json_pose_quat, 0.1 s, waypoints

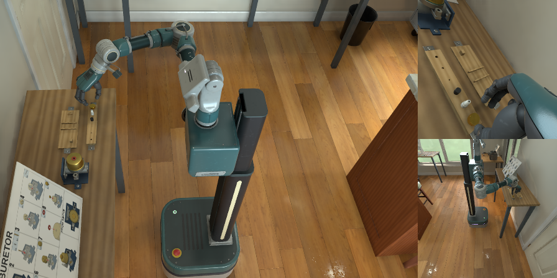R 473 -299 929, 1 2 -100, 85 53 2, 35, tips 15 22 124, 24 72 125, 6 72 125, -10 40 66, -22 39 59. Base. Camera 217 815 2193, -13 -58 -81, -99 9 9
{"arm": {"position": [0.473, -0.299, 0.929], "rotation": [0.000, 0.487, 0.873, 0.010], "gripper": 0.035, "thumb": [0.015, 0.022, 0.124], "index": [0.024, 0.072, 0.125], "middle": [0.006, 0.072, 0.125], "ring": [-0.010, 0.040, 0.066], "little": [-0.022, 0.039, 0.059]}, "base": [0.000, 0.000, 0.000]}

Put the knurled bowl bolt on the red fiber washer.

{"arm": {"position": [0.472, -0.300, 0.917], "rotation": [0.001, 0.487, 0.874, 0.009], "gripper": 0.036, "thumb": [0.015, 0.021, 0.124], "index": [0.024, 0.073, 0.125], "middle": [0.006, 0.071, 0.125], "ring": [-0.010, 0.041, 0.066]}, "base": [0.000, 0.000, 0.001]}
